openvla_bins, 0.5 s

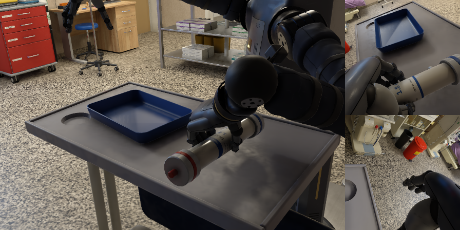R -238 -251 1002, 5 91 41, -99 8 -7, 96, tips 15 -12 123, 21 106 124, 4 106 125, -13 107 122, -28 104 102. L 100 53 688, 29 71 64, 72 28 -63, 34, tips 16 -22 124, 21 -72 126, 4 -69 125, -13 -65 121, -28 -67 109. Camera 1329, -5 -91 -41

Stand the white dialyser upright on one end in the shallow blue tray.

128 128 128 128 128 128 255 128 128 128 128 128 128 128 128 128 128 128 128 128 128 128 107 77 134 112 138 196 51 127 128 128 128 128 128 128 128 128 128 128 128 128 128 128
